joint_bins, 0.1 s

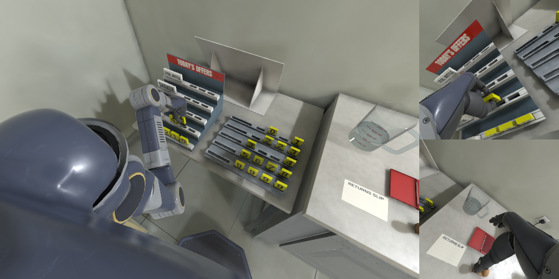R joints 60 69 -48 98 56 -97 17, 516 -338 1119, 0 0 -100, 100 0 0, 96, tips 15 -12 123, 21 106 124, 4 106 125, -13 107 122, -28 104 102. L joints 16 17 27 104 16 -88 -35, 447 399 908, 4 0 -100, -100 -9 -4, 0, tips 15 -36 123, 16 -56 125, 6 -45 63, -10 -43 56, -22 -42 51. Torso joints 620. Base. Head 32 56. Camera 94 37 1470, 48 30 -83, 53 -85 0

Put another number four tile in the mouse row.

128 128 128 128 128 128 128 255 128 128 128 128 128 128 128 128 128 128 128 128 128 128 128 127 126 128 127 129 132 128 0 128 128 128 128 128 128 128 128 128 128 128 128 128 128 128 128 128 128 128 128 128
